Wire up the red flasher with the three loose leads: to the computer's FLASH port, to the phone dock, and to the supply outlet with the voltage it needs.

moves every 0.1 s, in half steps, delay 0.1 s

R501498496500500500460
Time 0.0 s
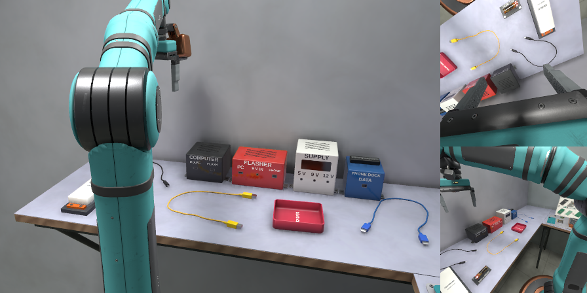C521 R452556517500600500411500545110

R507504495502504500460
R518514494502512498460
R539534488505526497460
R565558481508544493466
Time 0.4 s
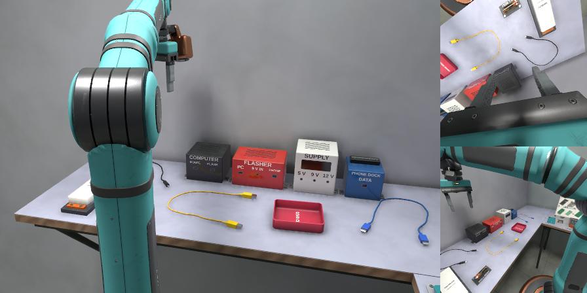C521 R454558517501600501413500550049

R587580478512558492500
R598592474513566488500
R604598471513570488500
R606600472511572486500
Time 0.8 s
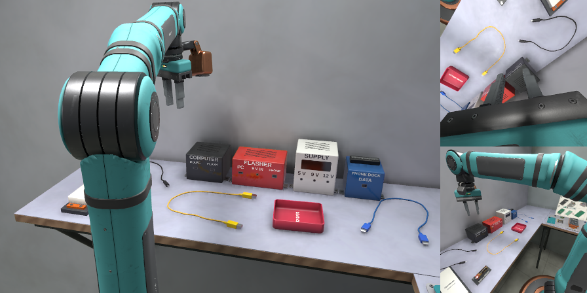C521 R469572514506600506434500576036

R609602470509574486500
R608602472508574483500
R609602470506574483500
R607602470504574482500
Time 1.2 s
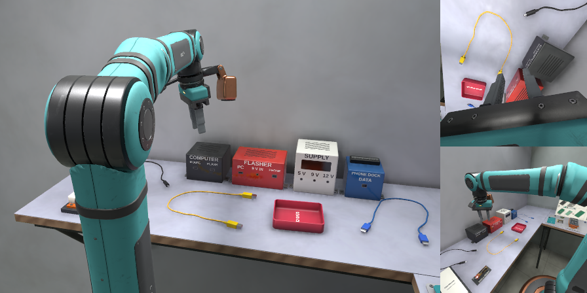C521 R486589510516599505470500595036

R606604472502572482500
R604606473500570482500
R598606474499562484500
R587602476499554485500
